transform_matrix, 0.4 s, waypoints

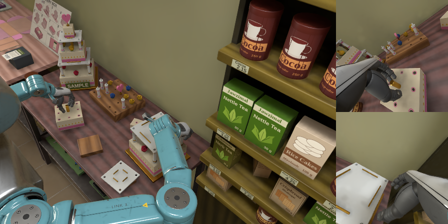R 647 -145 190, 4 26 -96, 98 -17 -1, 78, tips 15 0 124, 21 93 125, 4 93 125. L 501 408 86, 0 0 -100, -94 -33 0, 33, tips 16 -23 125, 23 -70 125, 6 -71 125. Base. Camera 101 -612 1007, 54 50 -68, 70 -71 3
right matrix: 0.169 0.985 0.035 0.647 0.949 -0.172 0.265 -0.145 0.267 -0.011 -0.964 0.190; gripper: 0.078; thumb: 0.015 0.000 0.124; index: 0.021 0.093 0.125; middle: 0.004 0.093 0.125
left matrix: 0.329 -0.944 0.000 0.501 -0.944 -0.329 0.003 0.408 -0.003 0.000 -1.000 0.086; gripper: 0.033; thumb: 0.016 -0.023 0.125; index: 0.023 -0.070 0.125; middle: 0.006 -0.071 0.125
base: 0.000 0.000 0.000

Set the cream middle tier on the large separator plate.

right middle: 0.004 0.092 0.125
left matrix: 0.329 -0.944 0.000 0.501 -0.944 -0.329 0.003 0.408 -0.003 -0.001 -1.000 0.086; gripper: 0.016; thumb: 0.015 -0.032 0.125; index: 0.023 -0.061 0.126; middle: 0.006 -0.062 0.125
